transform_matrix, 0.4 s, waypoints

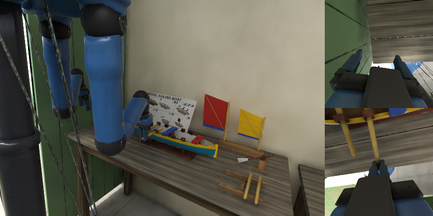R 404 -13 115, 18 5 -98, 26 -97 0, 11. L 304 501 173, 22 7 -97, 1 -100 -7, 94. Base. Camera -177 -715 529, 68 68 -26, 72 -69 7
right matrix: 0.950 0.260 0.175 0.404 0.256 -0.966 0.046 -0.013 0.181 0.001 -0.983 0.115; gripper: 0.011
left matrix: 0.975 0.014 0.223 0.304 -0.002 -0.997 0.071 0.501 0.223 -0.069 -0.972 0.173; gripper: 0.094
base: 0.000 0.000 0.000

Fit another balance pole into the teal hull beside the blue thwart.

right matrix: 0.949 0.260 0.180 0.445 0.256 -0.966 0.048 -0.001 0.186 0.001 -0.983 0.115; gripper: 0.000
